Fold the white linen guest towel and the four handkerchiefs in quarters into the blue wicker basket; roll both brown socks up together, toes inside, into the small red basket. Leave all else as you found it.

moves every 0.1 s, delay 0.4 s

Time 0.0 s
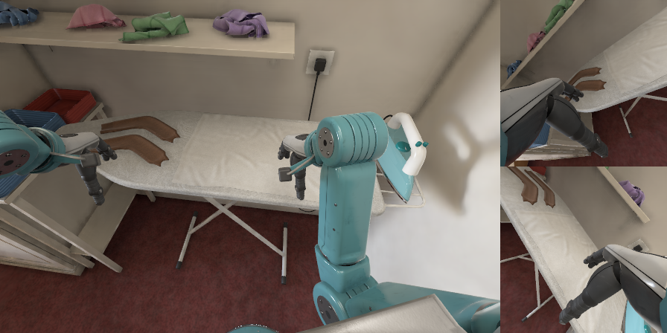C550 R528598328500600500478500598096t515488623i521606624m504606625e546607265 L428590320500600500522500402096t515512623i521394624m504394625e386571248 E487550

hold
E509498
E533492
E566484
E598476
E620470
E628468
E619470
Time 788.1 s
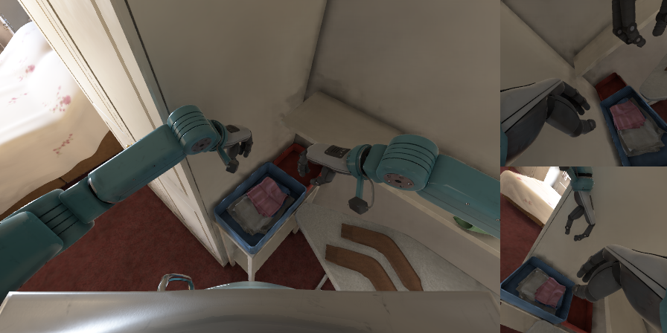C555 R540612323490599511436485576016t515531624i521562625m504562625e622576260 L497617341503600504445505416021t515471624i521435625m504435625e422587282 E500554

hold
R504498502500502499500t500497500i500503500m500503500 L495499495t500503500i500497500m500497500
R507497505500504499500t500491500i500509500m500509500 L489500490499501500500t500505500i500495500m500495500
R511496508500505500500t500486500i500514500m500514500 L483501484499502501500
R514495511500507500500t500485500i500515500m500515500 L477502478499503501500
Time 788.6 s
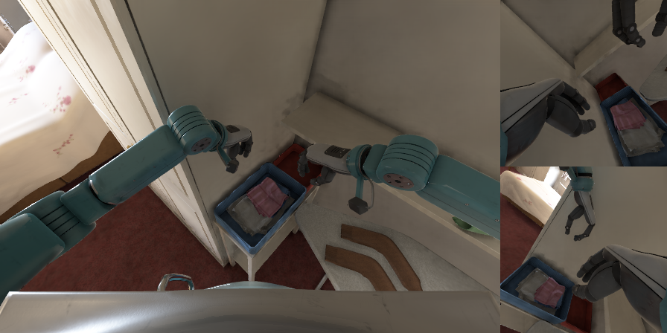C555 R540612323490599511436485576016t515531624i521562625m504562625e622576260 L497617341504600504445505416021t515471624i521435625m504435625e422588282 E500554

R517494512500509500500 L472503474498504502500
R519494513500510500500 L468504472498505502500
R519495513500511500500 L467505472499505502500
R518495512500510499500 L467506472498506501500
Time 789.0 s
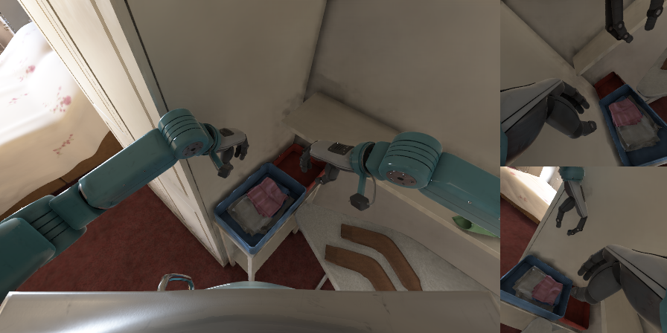C555 R543611325491599512440485579031t515524624i521570625m504570625e622575259 L493617337503600503444504417029t515475624i521431625m504431625e417588279 E500554

R517495511500509499500 L466507474498508501500
R516496512500509500500 L465510477499509500500
R515496511500508500500 L463512479500509500500
R514496510501508500500 L462513482500509500500
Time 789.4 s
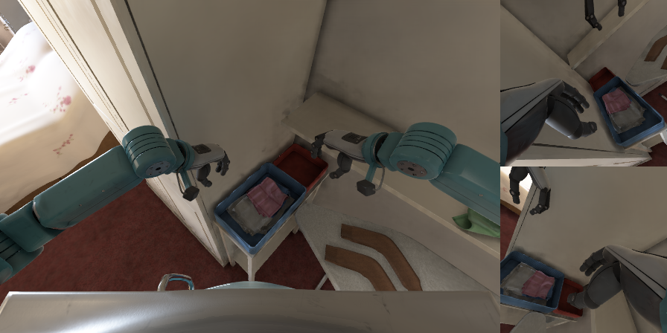C555 R551609330493599513452485587051t515514624i521580625m504580625e624573259 L480619325501600501439501421031t515476624i521430625m504430625e403587269 E500554

R512497508501508500500 L464514485500509500500
R510499506500506500500 L469513488499507500500
R507499505500505499500 L476510492499505500500
R505499503500503499500 L484507495500504500500
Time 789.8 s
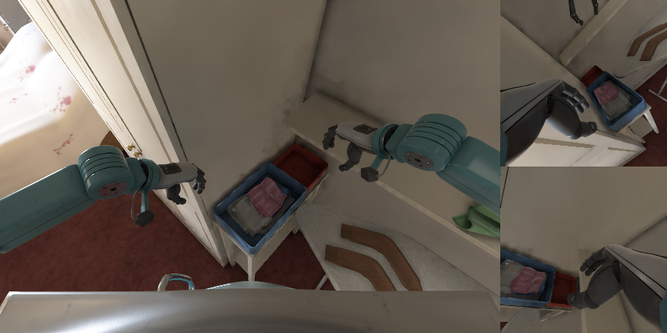C555 R558607335495599513464486592051t515514624i521580625m504580625e625572259 L464623314500600500429500430031t515476624i521430625m504430625e387578257 E500554

R502499502500502500500 L492504497
hold
R500500500500500500500
L500500500
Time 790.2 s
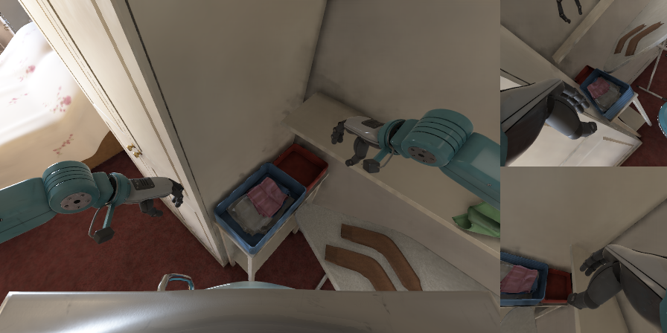C555 R563606338496599514473485595051t515514624i521580625m504580625e625572259 L451629309500600500422500438031t515476624i521430625m504430625e378567249 E500554

B500500499
B498497493
B496491482
B492485469
B489479457
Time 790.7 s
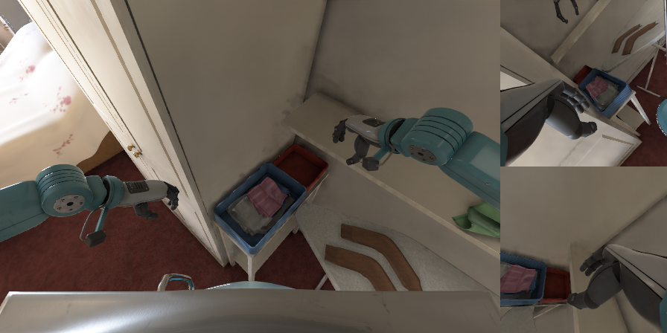C555 R563606338496599514475485596051t515514624i521580625m504580625e625572259 L449630308500600500421500439031t515476624i521430625m504430625e376566248 E500554

B486474446
B484470438
B483468432
B482467429
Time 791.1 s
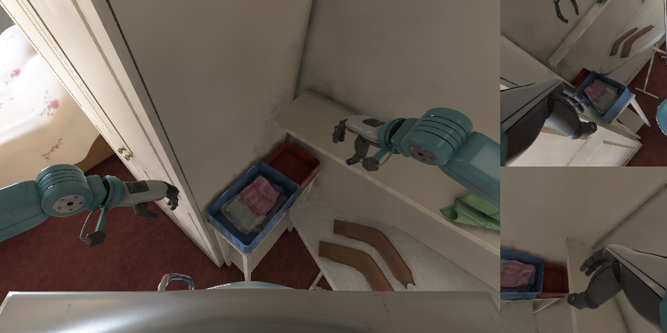C555 R564606338497599514475486596052t515514624i521580625m504580625e626572258 L449630308501600500421501439031t515476624i521430625m504430625e377566247 E500554

L500500500 B481466427
B481467428
B482468432
B484471438
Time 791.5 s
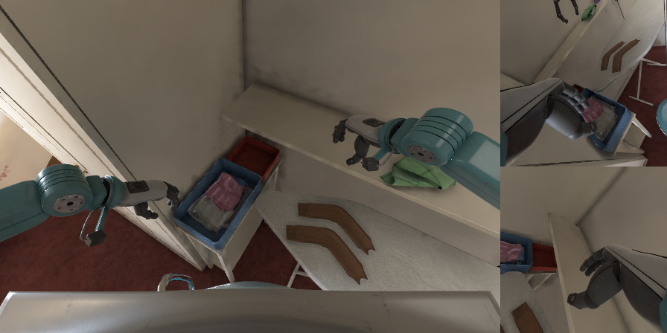C555 R564606338497599514475485596052t515514624i521580625m504580625e625572259 L449630308500600500421500439031t515476624i521430625m504430625e377566247 E500554

B486475446
B489479456
B492484467
B495490479
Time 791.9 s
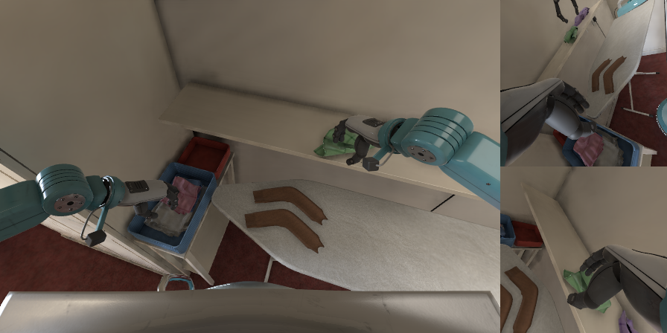C555 R563606338496599514475485596052t515514624i521580625m504580625e624572259 L448630308500600500421500439031t515476624i521430625m504430625e376566248 E500554

hold
hold
hold
hold
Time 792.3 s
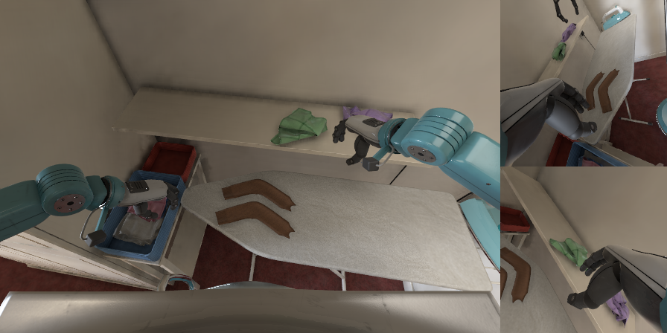C555 R563606339496599514474485596052t515514624i521580625m504580625e624572259 L448630308500600500421500439031t515476624i521430625m504430625e376566248 E500554

hold
hold
hold
hold
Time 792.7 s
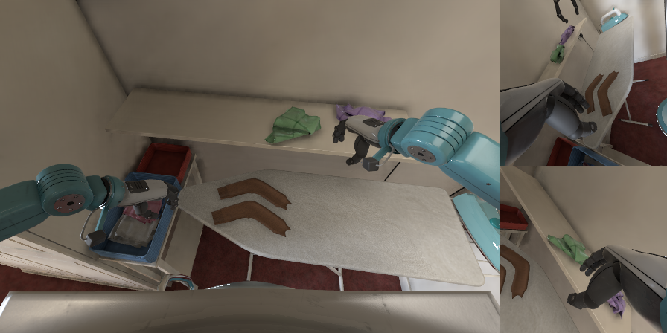C555 R564606338497599514474485596052t515514624i521580625m504580625e625572259 L449630308500600500421500439031t515476624i521430625m504430625e377566247 E500554

hold
Rt500497501i499504501m500495499
Rt500489501i498512501m500483489
Rt500481500i496520500m501469472
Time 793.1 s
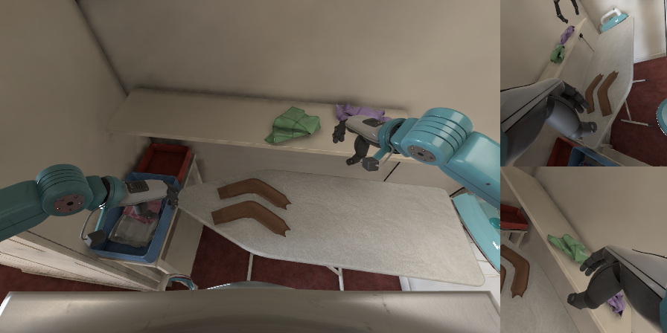C555 R563606338496599514475485596052t515514624i521580625m504580625e624572259 L448630308500600500421500439031t515476624i521430625m504430625e376566248 E500554

Rt500480499i495519498m502469458
Rt500484498i496513497m502483464
Rt500491498m501493477
Rm500499492
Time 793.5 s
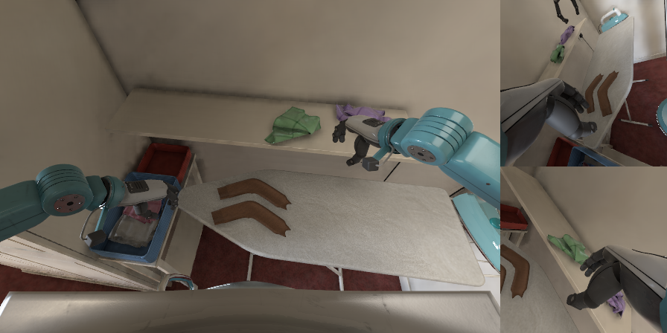C555 R563606338497599514475485596054t515510625i520585626m504574622e624572259 L448630308500600500421500439031t515476624i521430625m504430625e376566248 E500554

Rm500499496
R499500500t500502501i500497501
R495500503500501500500t500508501i500492500
R490500506501503500500t500511501i500489500
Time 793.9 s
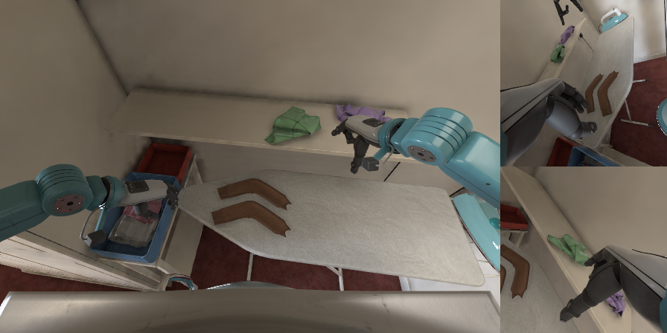C555 R563606338497599514475485596069t515489624i515602625m506545578e625572259 L448630308500600500421500439031t515476624i521430625m504430625e376566248 E500554

R484501509502504500500t500513501i500490500
R479502512502505500500i500496500
R474503514502507501500i500495500
R470504515503508501500t500503498
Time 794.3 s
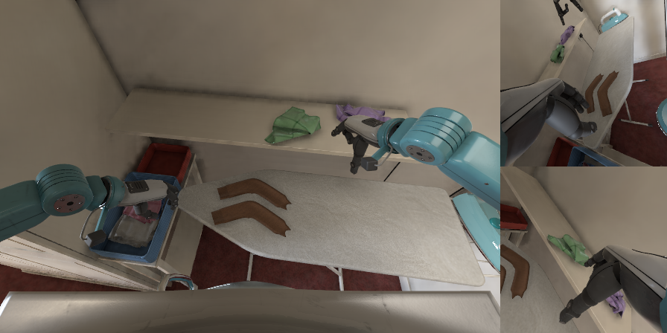C555 R563606339497599514475485596068t515489623i515600625m506544575e624573260 L448630308500600500421500439031t515476624i521430625m504430625e376566248 E500554

R469505515503508500500t500500499
R470505516503508500500t500503500
R471507515504508500500i500498500
R471507515504509500500t500509500i500490500m500500498
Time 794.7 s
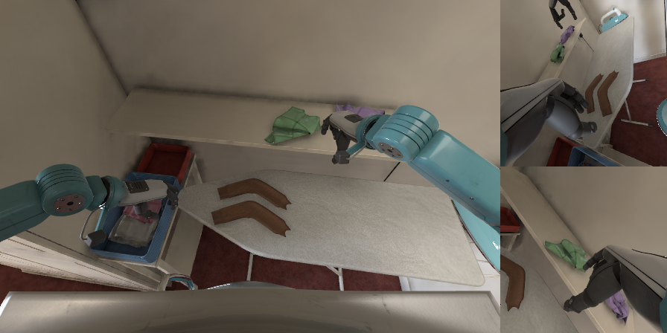C555 R556607343497599517481483597048t515503626i515589626m506544575e615580266 L448630308500600500421500439031t515476624i521430625m504430625e376566248 E500554

R471508515504510500500t500499500i500499500m500500499
R470509515504510500500t500507500i500494500m500500499
R468512515504511500500t500499500i500505500m500500501e460506512
R467514516505512499500e456504512
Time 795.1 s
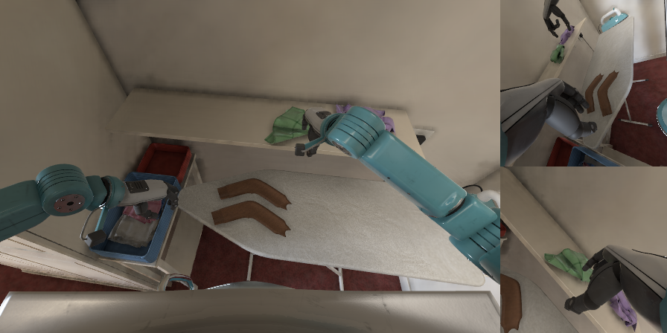C555 R543609350499598521494479598045t515505624i515586625m506544575e599588274 L448630308500600500421500439031t515476624i521430625m504430625e377566248 E500554

R470517514505513499500e456503507
R475519511505512499500e461502503
R485521506504509500500t500499500e474503499
R495521502502506500500e487504497
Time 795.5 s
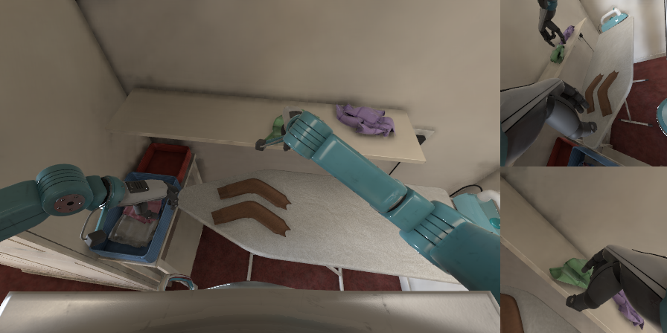C555 R528613358503596527510473596036t515511625i515580626m506544573e582591280 L448630308500600500421500439031t515476624i521430625m504430625e376566248 E500554

R501518500
R502514499
R501508499
hold
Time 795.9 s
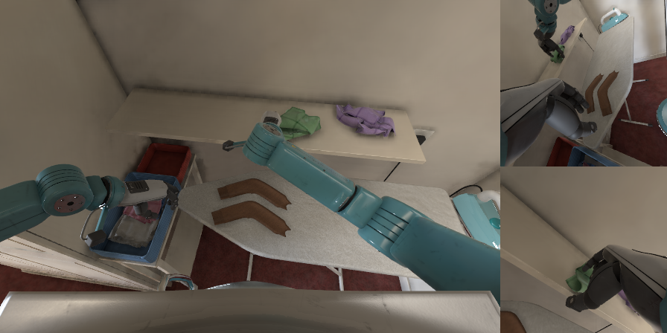C555 R518621363509594532526467591041t515509625i515585626m506544574e566593281 L449630308500600500421500439031t515476624i521430625m504430625e377566248 E500554

R500501500
hold
hold
R501502500
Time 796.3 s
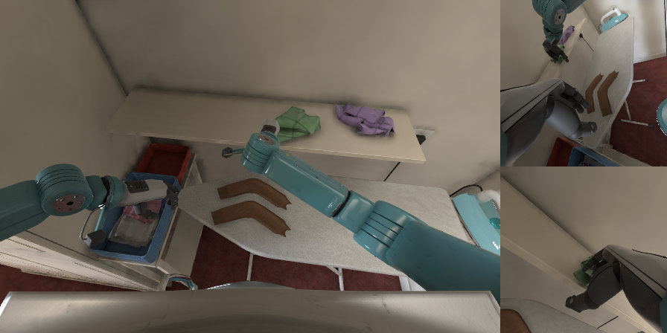C555 R518627363510594532528466590041t515508625i515585626m506544574e565594280 L448629308500600500421500439031t515476624i521430625m504430625e376566248 E500554

R501504500501500500500
R501506500
R500506500
R500505500
R501505500
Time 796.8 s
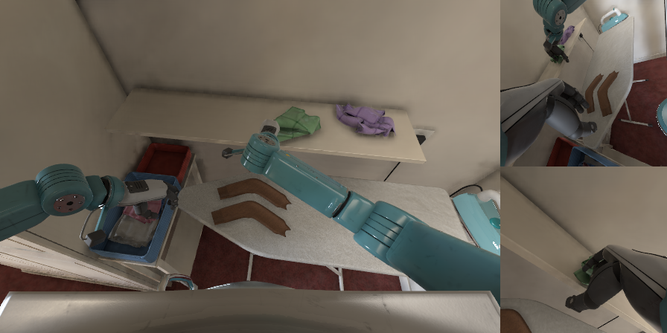C555 R518628363510594532528466590041t515508625i515585626m506544574e565594280 L448629308500600500421500439031t515476624i521430625m504430625e376566248 E500554

R501506500
R500500500
hold
hold
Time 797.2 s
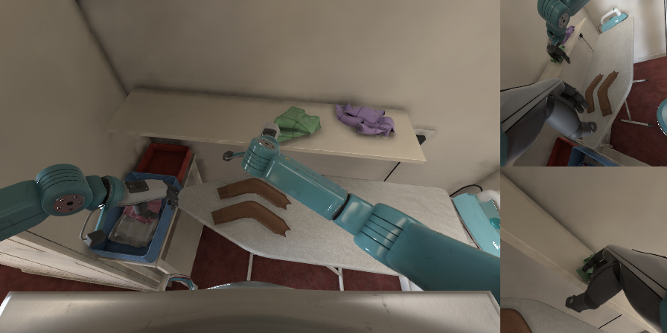C555 R518630363510594533528465589041t515508625i515585625m506544574e565594279 L448629308500600500421500439031t515476624i521430625m504430625e376566248 E500554

hold
hold
hold
R500500499
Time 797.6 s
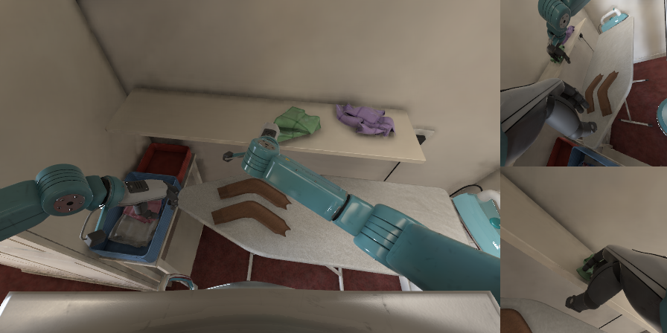C555 R518630363510594534528465589042t515508625i515586625m506544574e565595279 L448630308500600500421500439031t515476624i521430625m504430625e376566248 E500554

R500500498
R499501496i500499500
R498501494
R498500493i500498500
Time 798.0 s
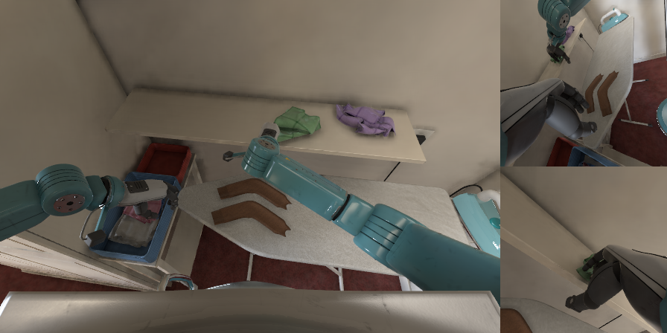C555 R518630363510594533528465589042t515508625i515586625m506544574e565595279 L448629308500600500421500439031t515476624i521430625m504430625e376566248 E500554

R498500492
R498501492
R498501492
R499501492
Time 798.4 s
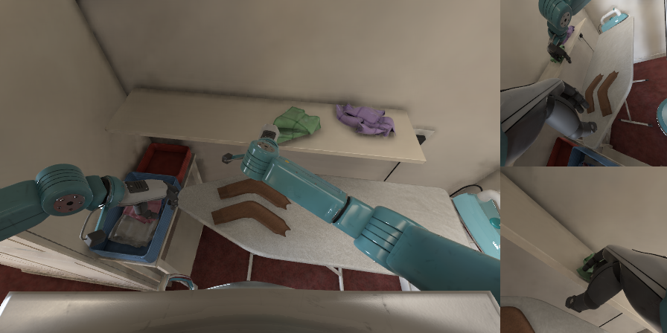C555 R518630361510594533528465589042t515508625i515586625m506544574e565595278 L448629308500600500421500439031t515476624i521430625m504430625e376566248 E500554

R499501493
R499501495
R499501497
hold
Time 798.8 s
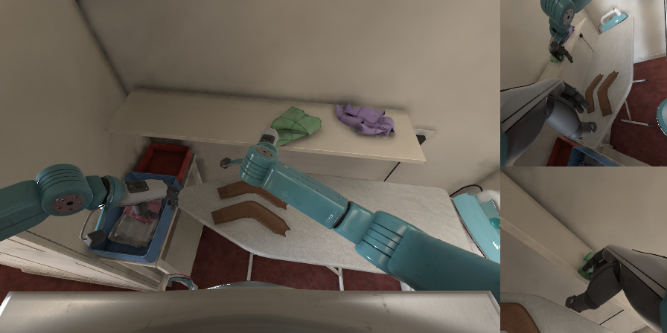C555 R517630357510594533528465589042t515508625i515586625m506544574e565596277 L448629308500600500421500439031t515476624i521430625m504430625e376566248 E500554

hold
R500500500
Ri500497500
hold
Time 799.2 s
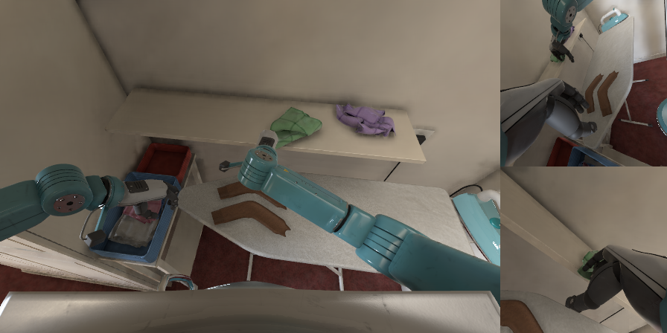C555 R517630355510594533528465589042t515508625i515586625m506544574e566597275 L448629308500600500421500439031t515476624i521430625m504430625e376566248 E500554

R500500500501500499500
R499500500503500499500
R499499500506500498500
R499499500509500497500
R499499500510501497500i500501500
R499500499511501497500i500502500
R499501499512501496500
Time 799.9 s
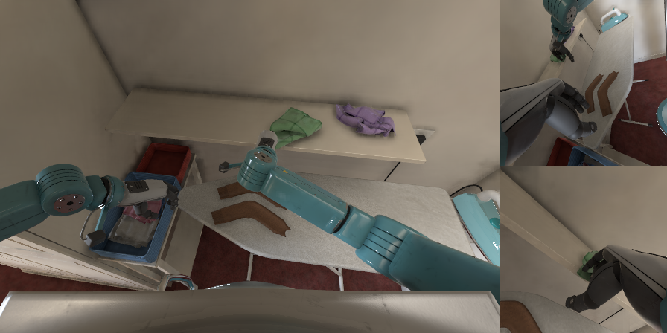C555 R516630355511593535528463589041t515508625i515584625m506544574e565597275 L448629308500600500421500439031t515476624i521430625m504430625e376566248 E500554

R499503499512501496500
R499503500512500496500
R500503500512500496500
R500505500512501496500e494500500
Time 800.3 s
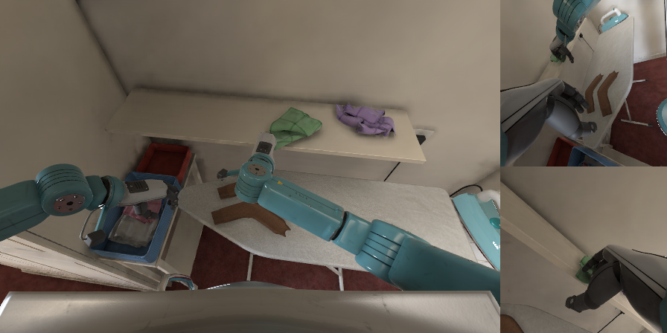C555 R516629356516586548527449582041t515508625i515584625m506544574e565599273 L448629308500600500421500439031t515476624i521430625m504430625e376566248 E500554

R500506500512502496500e492499501
R499505500511501496500
R499504500509501497500
R500504500507501498500
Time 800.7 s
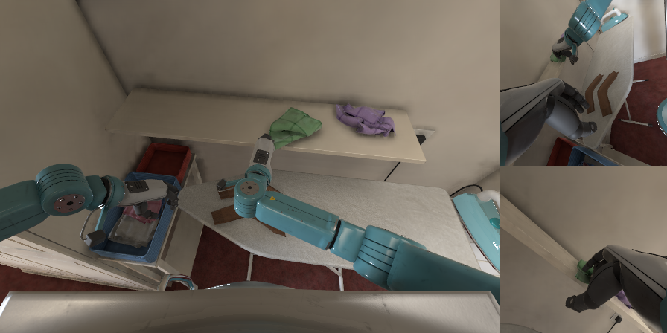C555 R516630356521575563524434571041t515508625i515585625m506544574e563600272 L448629308500600500421500439031t515476624i521430625m504430625e376566248 E500554

R500503500505500498500
hold
hold
hold
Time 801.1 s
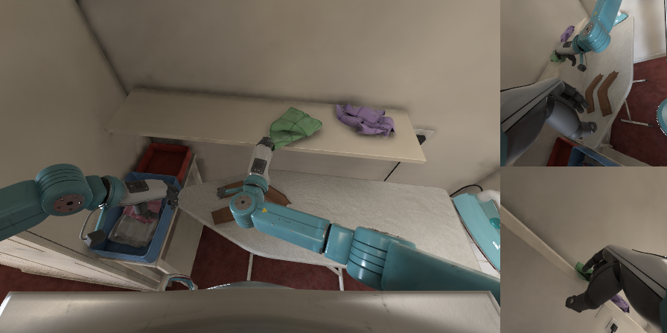C555 R516632356526562574521422559041t515508625i515585625m506544574e559599272 L448629308500600500421500439031t515476624i521430625m504430625e376566248 E500554

Rt500503500i500495500
R501499501
R501498502t500503500i500495500
R501498502t500503500i500495500
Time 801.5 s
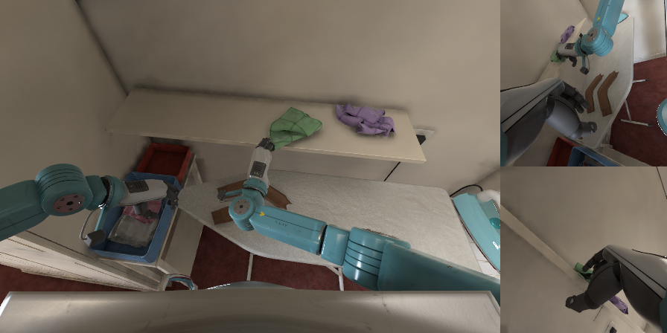C555 R516632357527558576519419555041t515508625i515585625m506544574e558599272 L448629308500600500421500439031t515476624i521430625m504430625e376566248 E500554

R501498501t500503500i500495500
R501498501t500503500i500495500
R501498501t500503500i500495500
R501499502t500504500i500495500
R500499502t500504500i500495500
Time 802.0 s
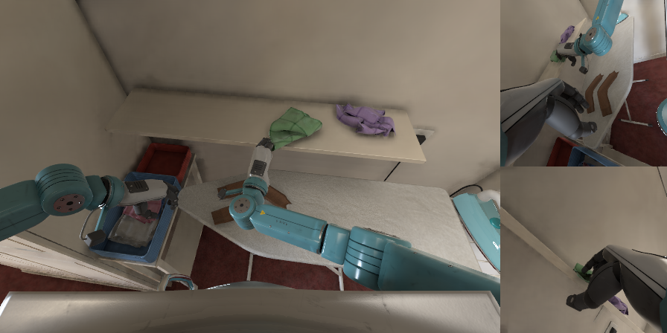C555 R516632357527559576519419555036t515511625i515580625m506544574e558599272 L448629308500600500421500439031t515476624i521430625m504430625e376566248 E500554

R500498501t500505500i500495500
R500498501t500505500i500495500
R501498501t500505500i500495500
R501498501t500505500i500495500
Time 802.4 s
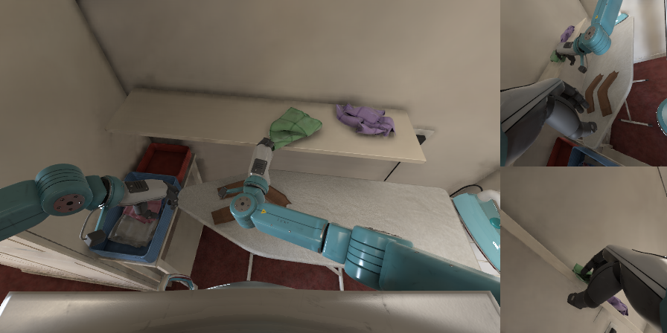C555 R517631358527559576519419555029t515515625i515574625m506544574e559599272 L448629308500600500421500439031t515476624i521430625m504430625e376566248 E500554

R501498502t500505500i500495500
Rt500506500i500495500
R500499501t500506500i500495500
R500498501t500506500i500494500
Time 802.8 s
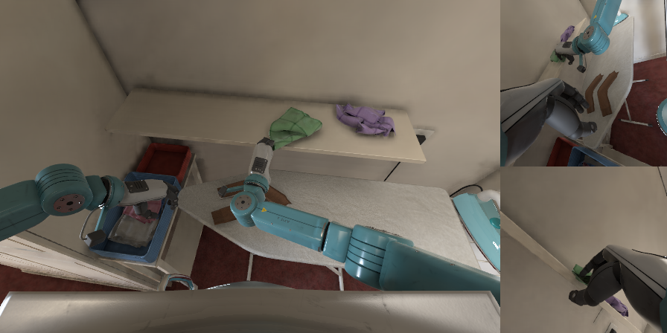C555 R517630358527559576519419555021t515520625i515568625m506544574e559599273 L448629308500600500421500439031t515476624i521430625m504430625e376566248 E500554

R501498502t500506500i501494500
R501498502t500505500i501494500
R501498501t500506500i501494500
R501498501t500506500i501494500
